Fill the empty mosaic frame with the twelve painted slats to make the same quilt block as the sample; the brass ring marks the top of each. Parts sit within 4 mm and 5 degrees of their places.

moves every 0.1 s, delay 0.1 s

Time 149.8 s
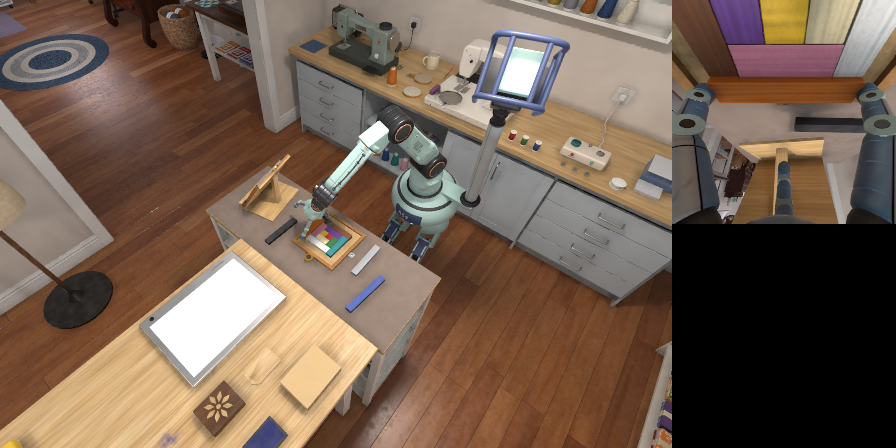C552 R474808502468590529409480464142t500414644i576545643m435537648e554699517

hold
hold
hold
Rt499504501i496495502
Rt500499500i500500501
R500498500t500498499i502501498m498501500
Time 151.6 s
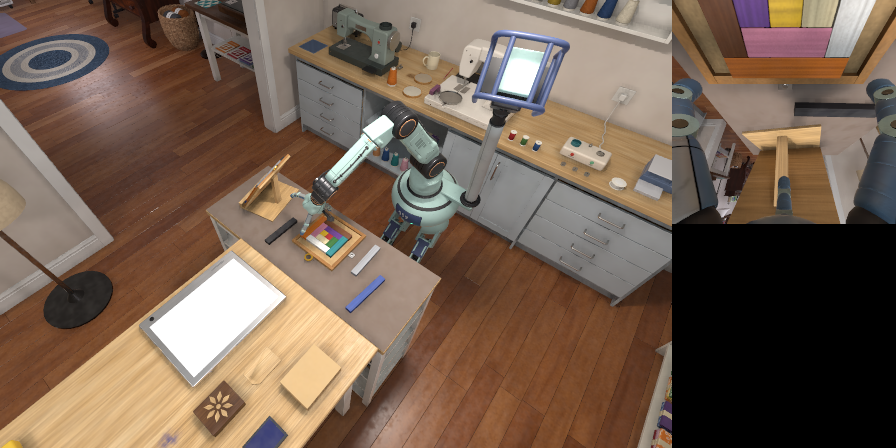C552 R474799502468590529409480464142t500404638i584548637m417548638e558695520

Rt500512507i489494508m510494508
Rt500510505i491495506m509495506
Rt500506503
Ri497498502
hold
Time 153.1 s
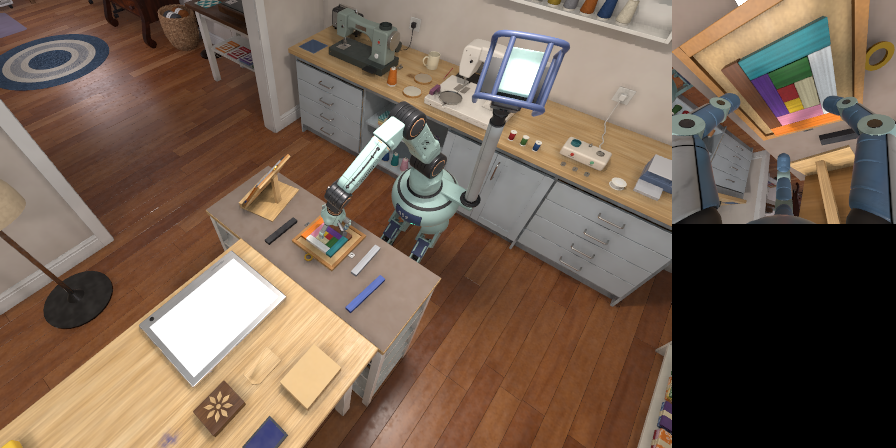C552 R503797479492597521402489515094t500440647i546527647m455525647e565693516

R547501465489523497500t500509500i490494498m511494495
R547505465489523498500t500509500i490494493m511494491
R545511466489523498500t500509499i490494489m510495488
R538515471491519499500t500510497i496498494m503498494
R530518477492515500500t500512492i496498494m502499496
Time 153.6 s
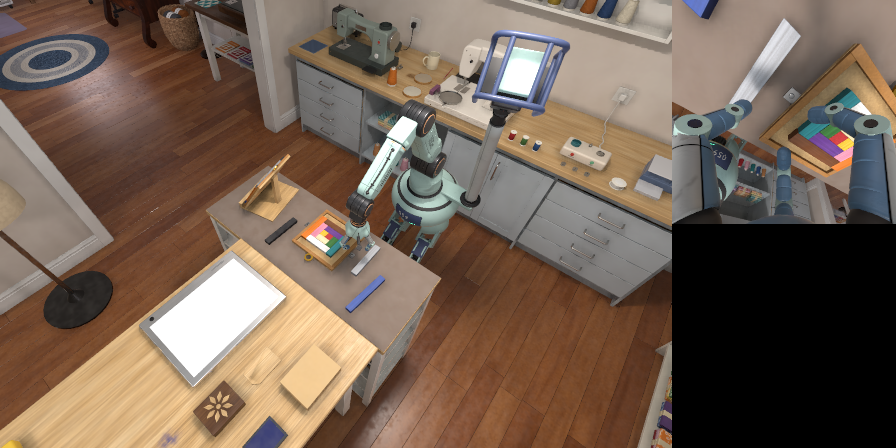C552 R528802461500600505416497555061t500455646i531518638m471517635e572690515

R519515486495510500500t500512489
R510511493497505499500t500508496i497498499m503499498
R503506498t500502502i494497497m506497497
Rt500498502i500500499m499500500
Rt500501495m498501501
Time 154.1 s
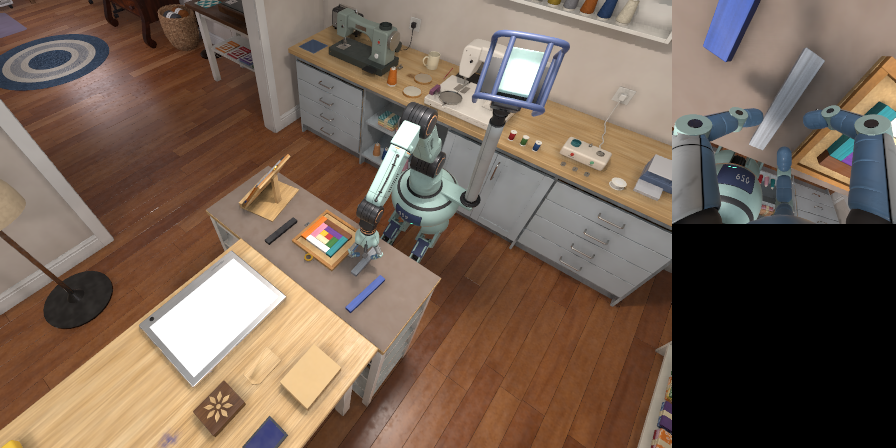C552 R533807457500600500422500562047t500465640i526515634m474515633e573691513

hold
R500500500t500501497
R500501500t500500499
R500503500
R501508500
R501514501
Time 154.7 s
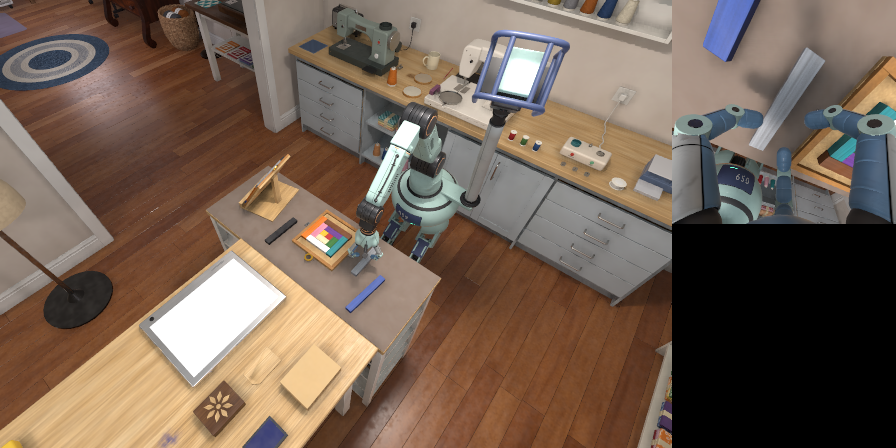C552 R533808457500600500422500562050t500467634i528517634m472516634e572691513

R500519501
R500521501500501501500
R500517500
R500511499500500500500
R500506500
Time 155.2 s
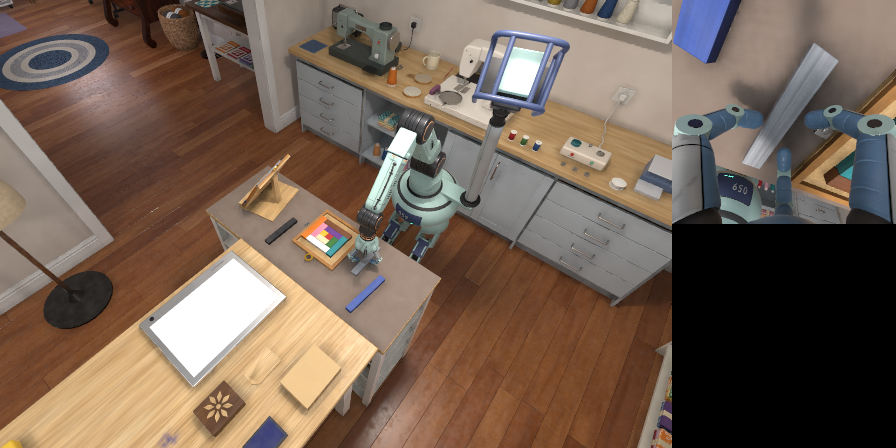C552 R533817457500600500422500563050t500467634i528517634m472516634e570694509

R500502500
hold
hold
Rt500506499i495497499m505497499
Rt500512499i490494499m510494499
Rt500511499
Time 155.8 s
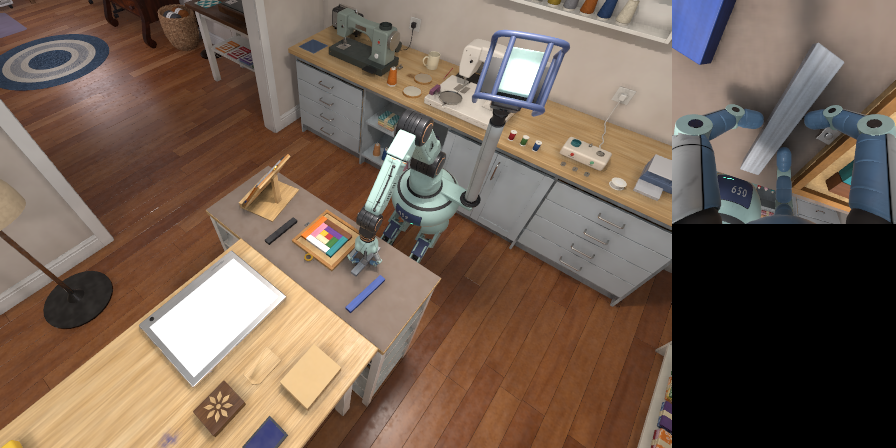C552 R533818457500600500422500563044t500470634i526515634m474515634e569695509

Rt500504499i495497499
Ri495496499m500499499
Rt500505497i497497498m503497497
Rt500507496i495496496m506495496
hold
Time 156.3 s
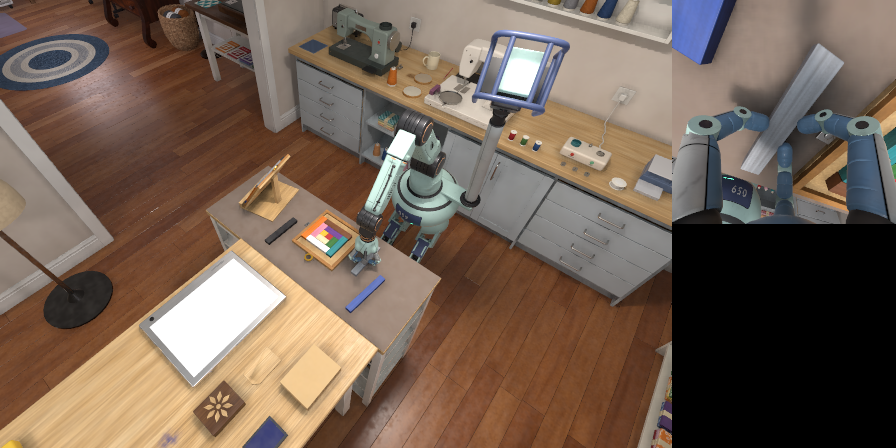C552 R533818457500600500422500563033t500474634i520513634m479513633e569695509

Rt500507497m504495497
R500499500m503495498
R500496500i498495499
R500492500
R500487500
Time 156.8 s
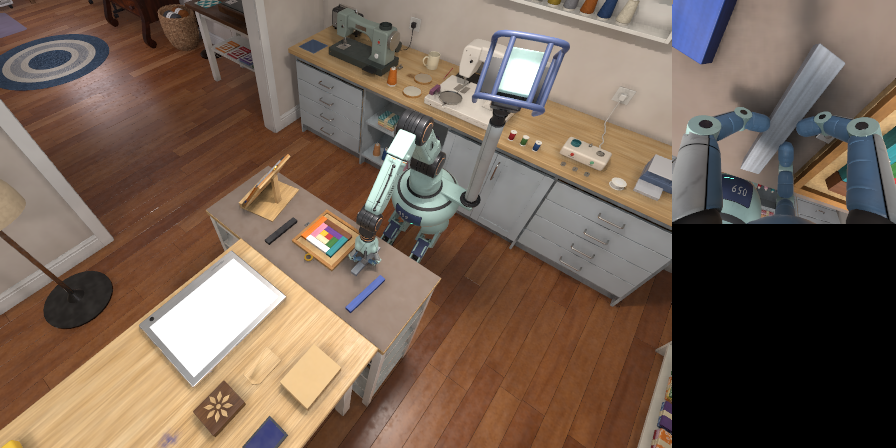C552 R533817457500600500422500563030t500475634i518514632m482513632e570694509

R498482500500498500500
R493479501500495500500
R484482503500488500500
R476488505500480500500
R467495506500473500500
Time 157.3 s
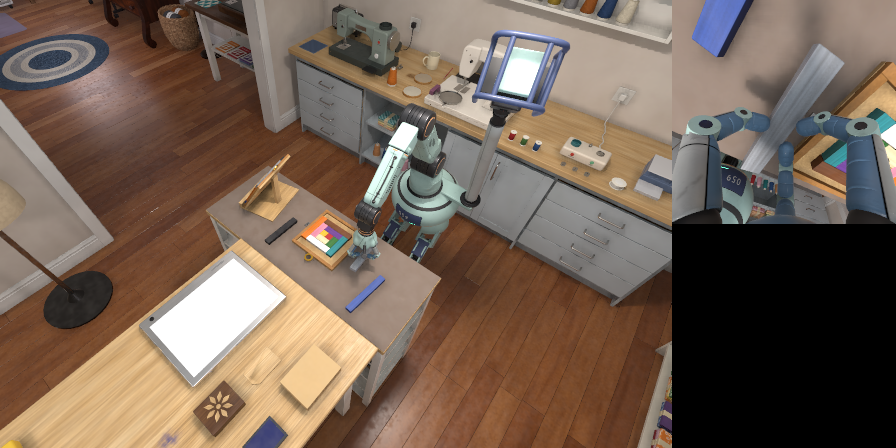C552 R528808458500600500414500551030t500475634i518513632m482513632e570692513

R460499507501468500500i500495498m501494498
R456500508501465501500
R457500508500465501500
R457499508500465501500
R457500507500465501500
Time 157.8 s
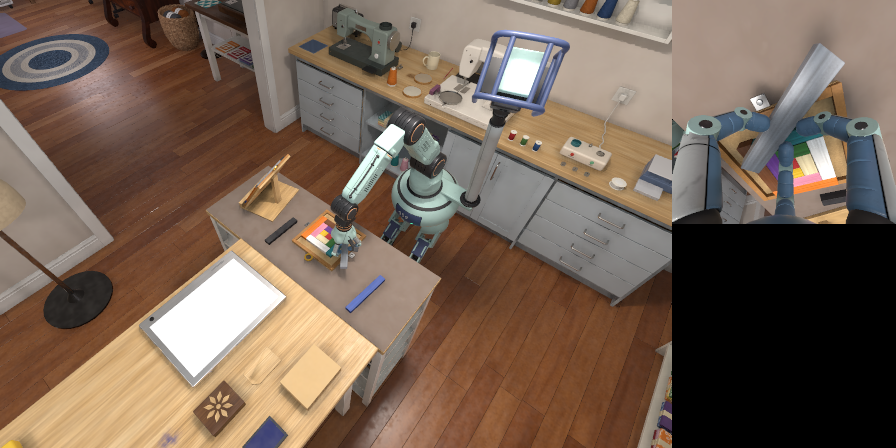C552 R506807462500600500400500492030t500475634i518513632m482513632e560698511

R457501507500465500500
R457501508501465500500
R461503508501468501500
R467505506500473501500
R477504504500481501500
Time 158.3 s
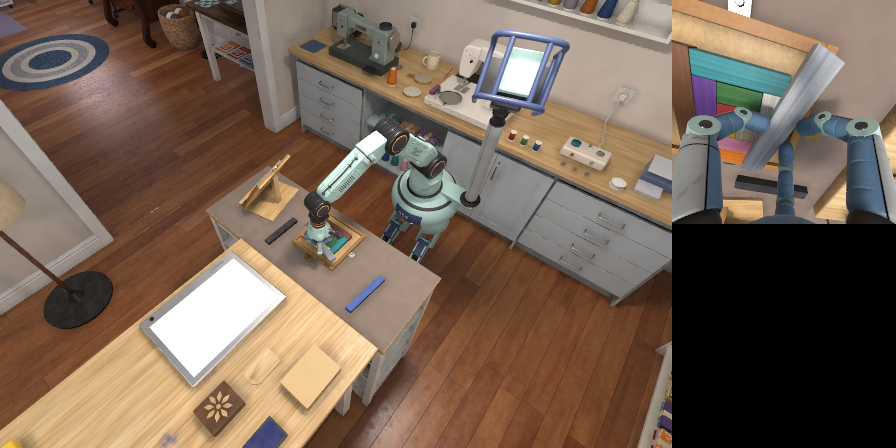C552 R484808466501600500424501435030t500475634i518513632m482513632e547708510

R486504503500488501500
R494502501
hold
hold
hold
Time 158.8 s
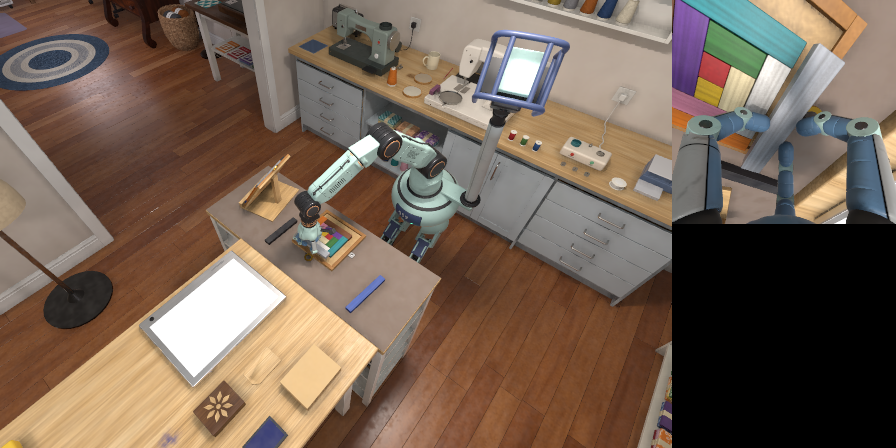C552 R478809467500600500435500424030t500475634i518513632m482513632e545710510

R501505499498499503500
R501509499496499505500
R501508500497499503500
R501506501
R502505502
